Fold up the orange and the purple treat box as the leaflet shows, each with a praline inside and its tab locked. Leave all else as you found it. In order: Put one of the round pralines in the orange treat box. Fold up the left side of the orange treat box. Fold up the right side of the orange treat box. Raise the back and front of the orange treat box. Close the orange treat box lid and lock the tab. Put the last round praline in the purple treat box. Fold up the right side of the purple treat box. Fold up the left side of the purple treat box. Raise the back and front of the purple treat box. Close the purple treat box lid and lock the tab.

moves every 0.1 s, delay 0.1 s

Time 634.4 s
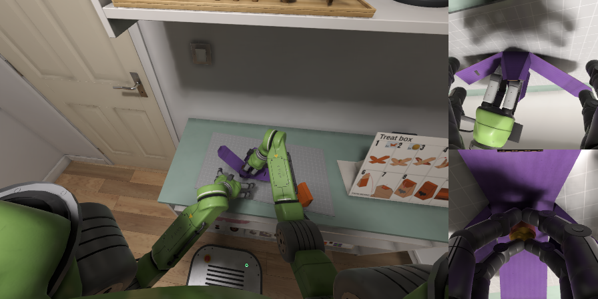C554 R529673349477597512455500411000t519492646i518505646m482507645r482494645e548623265 L511656323531575559412500547126t519574647i518426646m482426646r482574646e437634239

Lt500499500
L500500499500500499500
hold
hold
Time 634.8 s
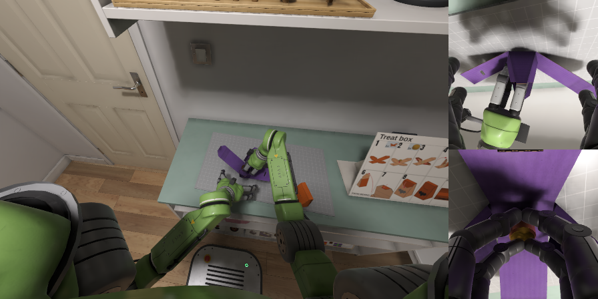C554 R529673349477597512455500411000t519492646i518505646m482507645r482494645e548623265 L513657322532573560412500547126t519574647i518426646m482426646r482574646e435634238

Lt500502499i500498499m500498499r500501499
Lt500509495i500491496m500491496r500509496
Lt500518489i500481490m500481490r500519490
Lt500524484i500476485m500476485r500524485
Lt500520485i500480486m500480486r500520486
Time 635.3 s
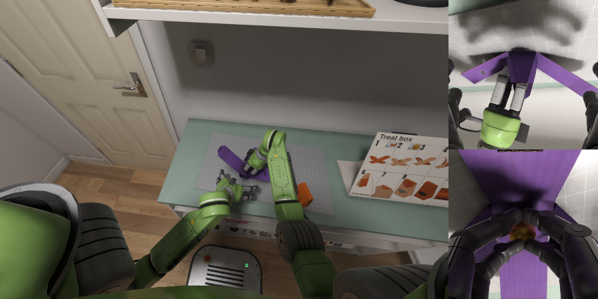C554 R529673349477597512455500411000t519492646i518505646m482507645r482494645e548623265 L513657322532573560412500547126t519583642i518418643m482418643r482582643e435634238

Lt500511490m500488490
Lt500503496
hold
hold
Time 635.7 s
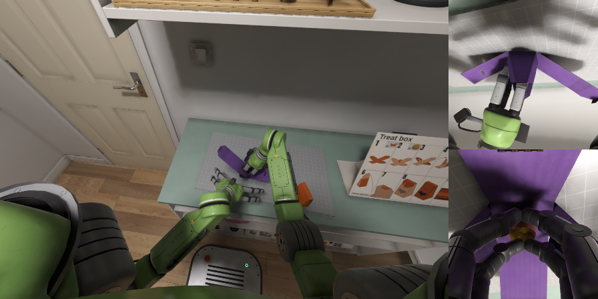C554 R529673349477597512455500411000t519492646i518505646m482507645r482494645e548623265 L513657322532573560412500547126t519601627i518398629m482399629r482602629e435634238

L506515510
L512530521
L513534524
L512533522
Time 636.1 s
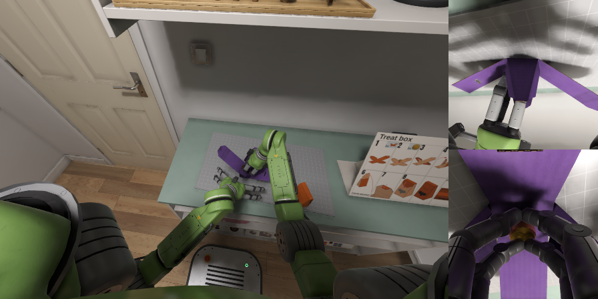C554 R529673349477597512455500411000t519492646i518505646m482507645r482494645e548623265 L515664327532573560412500547126t519601627i518398629m482399629r482602629e439636240

L510526518
L507518514
L505510510
Rr500503499 L505505508
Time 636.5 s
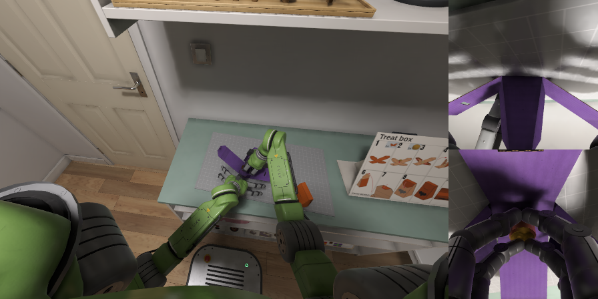C554 R529673349477597512455500411000t519492646i518505646m482507645r482494645e548623265 L520676335532573560412500547126t519601627i518398629m482399629r482602629e444639244

L504501507
L504499507
L503500506
L503500505
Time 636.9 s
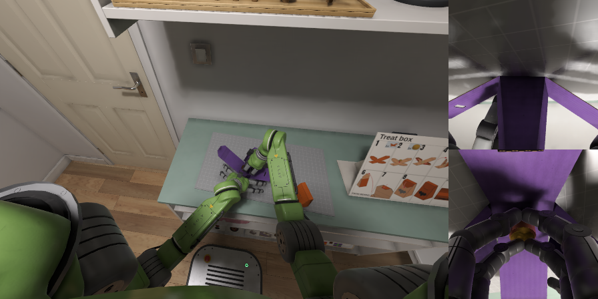C554 R529673349477597512455500411000t519492646i518505646m482507645r482494645e548623265 L522677339532573560412500547126t519601627i518398629m482399629r482602629e447639247

L502499504
L502499503
hold
Lm500498499
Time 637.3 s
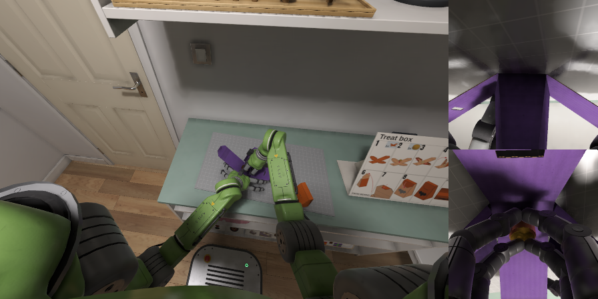C554 R529673349477597512455500411000t519492646i518505646m482507645r482494645e548623265 L523677341532573560412500547126t519601627i518398629m482399629r482602629e449640248

hold
Lm500499499
Lt500497502i500503502m500504502r500497502
L500499500t500491507i500509505m500510506r500490505
L500498500t500488510i500513508m500513509r500487508
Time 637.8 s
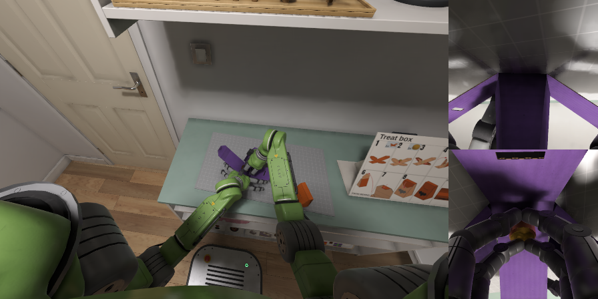C554 R529673349477597512455500411000t519492646i518505646m482507645r482494645e548623265 L523677341532573560412500547126t519600628i518400630m482400630r482601630e449640248

Lt500488510i500512508m500513509r500487508
Rm500497499 L499498498t500489509i500512508m500511508r500488509
Lt500487509i500512508m500509506r500488509
L500499498t500486508i500514508m500511506r500488507
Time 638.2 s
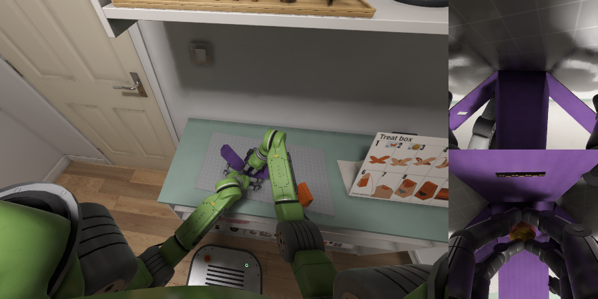C554 R529673349477597512455500411000t519492646i518505646m482507645r482494645e548623265 L522676341532573561412500547126t518588639i518413639m482414640r482586640e449640248

L500500499t500486507i500514507m500515506r500485506
L500500500t500488505i500514505m500514505r500485504
L500501501t501490503i500513503m500510503r500490502
L501501501t501492502m500502501r500490500
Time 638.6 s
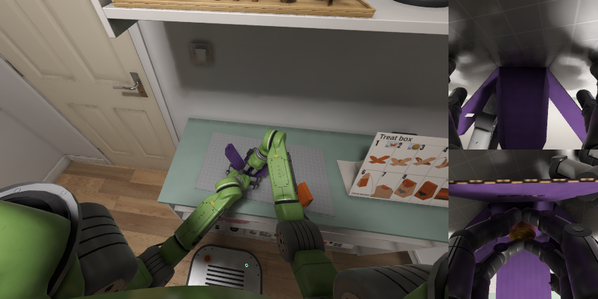C554 R529673349477597512455500411000t519492646i518505646m482507645r482494645e548623265 L523674341532573561412500547126t518576645i518425645m482429646r482569647e449639248

L501501501t501493501i500511501r500492500
L500501501t501493501i500514501r500502500
L500501502t500491501i500515501
L501501502t500488500i500508501
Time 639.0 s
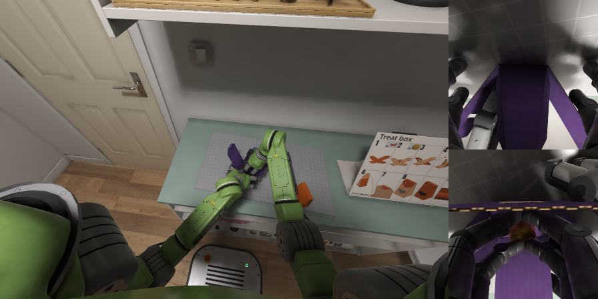C554 R529673349477597512455500411000t519492646i518505646m482507645r482494645e548623265 L523674341532573560412500547117t518569646i518436646m482429646r482565647e449639249

L501501501t500489500i500508501
L501500501t501491500
L501500502t501500501m500503501r500497501
L501500502t500502502i500509501m500509503r500491502
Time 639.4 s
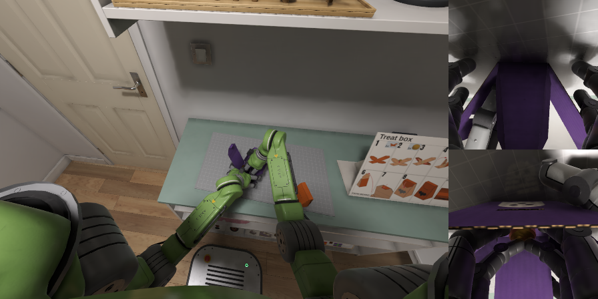C554 R529673349477597512455500411000t519492646i518505646m482507645r482494645e548623265 L523674342532573560412500547098t518557646i518444646m482429646r482568647e450639249

L501499502t500498502i500513501m500515504r500485503
L501499502t500496502i500513501m500515504r500486503
L501499502t500493500i500512500m500513501r500488501
L501499502t500493500i500509500m500510500r500491500
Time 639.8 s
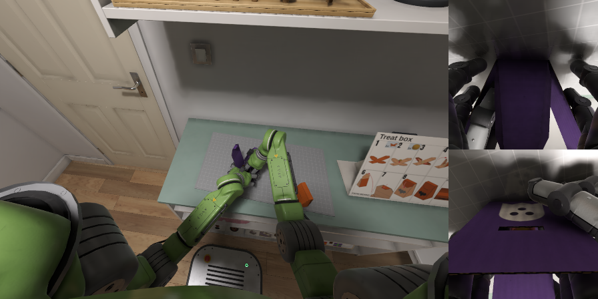C554 R529673349477597512455500411000t519492646i518505646m482507645r482494645e548623265 L524673343532573560412500547085t518557649i518456647m482443650r482554650e451639250

L501499502t500493499i500507499m500508499r500492499
L501499502t500493499i500508499m500507499r500492499
L502499503t500503498i500484499m500496496r500506497
Li500480499m500493496r500509497
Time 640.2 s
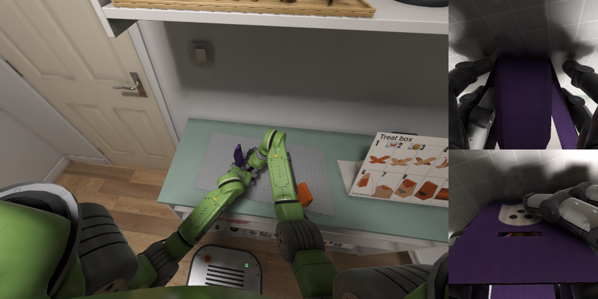C554 R529673349477597512455500411000t519492646i518505646m482507645r482494645e548623265 L524673344532573560412500547070t518548648i518462647m482453649r482545649e451639251

Rt500503499i500496498m500497499r500504499 L501499501i500480499m500491496r500510498
Rt500507498i500491496m500492497r500509497 L500499500i500494499m500495498r500504499
Rt500509496i500488493m500488495r500512495 Li500501500m500499500r500501500
R500499499i500488494 Lm500501501
L500500499
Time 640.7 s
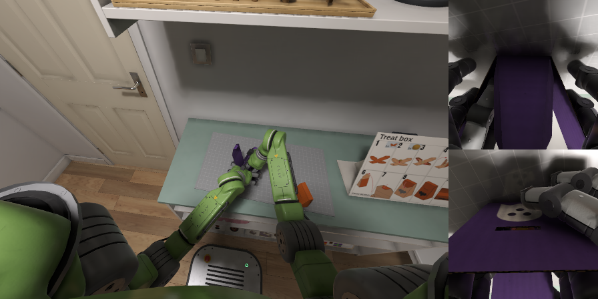C554 R529673349477597512455500411000t519493646i518505646m482507645r482495645e548623265 L525673345532573560412500547093t518553646i518444646m482444645r482555646e452639251

Rt500508497i500487494
Ri500488494 Li500501500
Rt500507496m500489495
R500500499t500502499i500496498m500497499r500503499
R500501499t500501499i500497499m500498499r500501499 L500499499
R500502499t500501499m500498499 L501499499
Ri500497499m500498499
hold
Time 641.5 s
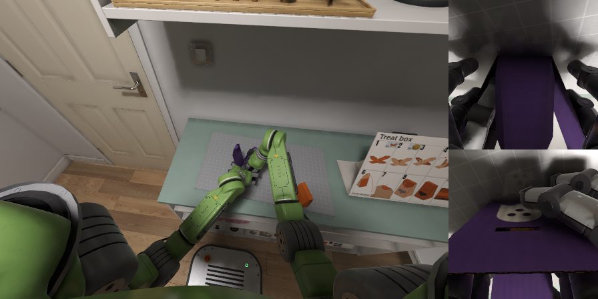C554 R529673349477597512455500411000t519492646i518505646m482507645r482494645e548623265 L525673345532573560412500547092t518554646i518446646m482446646r482555646e452639252

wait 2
Rr500502500
hold
Rm500499500
hold
R500502498
hold
R502494498
R507471495500501500500r500501499
R512449495500503500500
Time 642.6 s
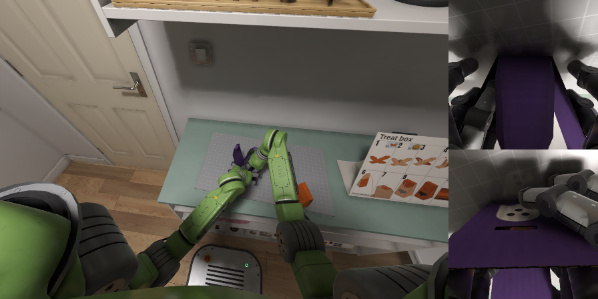C554 R530671348477597512454500411000t519492646i518505646m482508645r482494645e548622265 L525673344532573560412500547092t518554646i518446646m482445646r482555646e452639251

R515442496498507499500m500498499r500502499
R515449501496514499500
R513467510493524498500
R511483518491532497500m500497499
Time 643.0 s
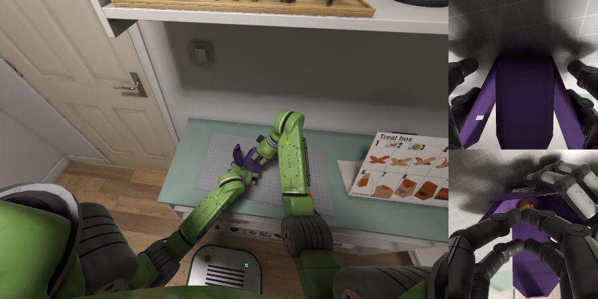C554 R536649348480597513440498420000t519492646i518505646m482508645r482494645e549614267 L525673345532573560412500547092t518554646i518446646m482445646r482555646e452639252

R510491521491535497500
R509495522493535498500r500503499
R507499524495535497500
R505502526498536497500
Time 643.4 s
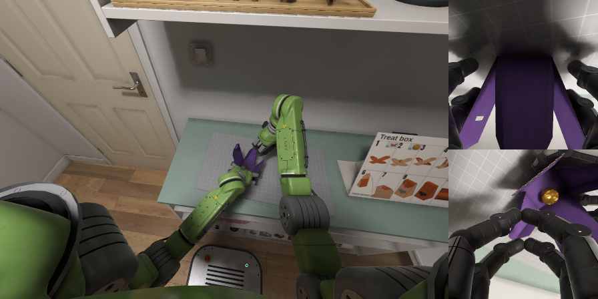C554 R541646357489599508408493461000t519492646i518505646m482507645r482494645e549609278 L525673344532573560412500547092t518554646i518446646m482445646r482555646e452639251

R504503528500536497500
R504505529500536497500
R504506529500536496500
R503511528501533496500
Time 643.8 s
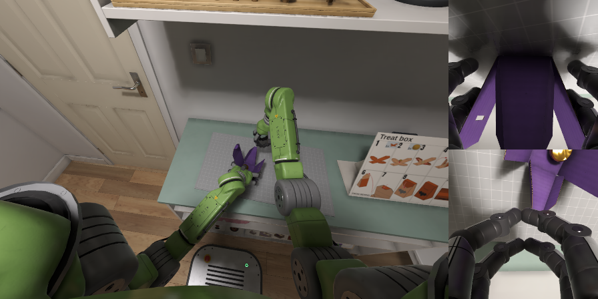C554 R543648370498600509401497514000t519492646i518505646m482507645r482494645e547609289 L525673344532573560412500547092t518554646i518446646m482446646r482555646e452639251

R502524524501526497500
R501533517501517499500
R500531509502508500500m500497499
R498524502
